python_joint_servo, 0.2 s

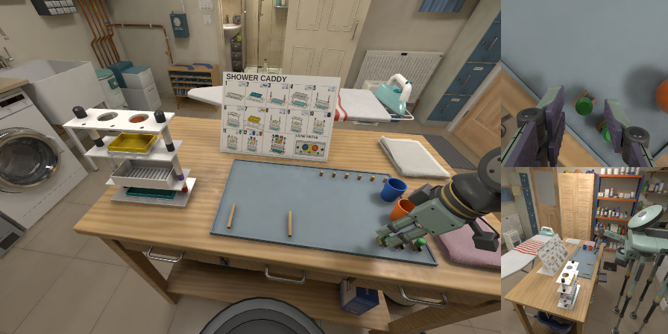R joints 110 92 -70 117 109 -96 -34, 521 -290 73, 17 17 -97, 70 -71 0, 36. Torso joints 606. Base. Head 8 42. Camera 238 12 491, 73 10 -68, 14 -99 0
arm.servo_j([1.917, 1.603, -1.213, 2.034, 1.909, -1.672, -0.597])
arm.gripper.move(0.036)
torso.move(0.606)
base.move(0.000, 0.000, 0.000)
head.move(0.141, 0.741)

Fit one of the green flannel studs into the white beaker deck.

arm.servo_j([1.927, 1.583, -1.250, 2.054, 1.878, -1.646, -0.602])
torso.move(0.607)
head.move(0.142, 0.741)
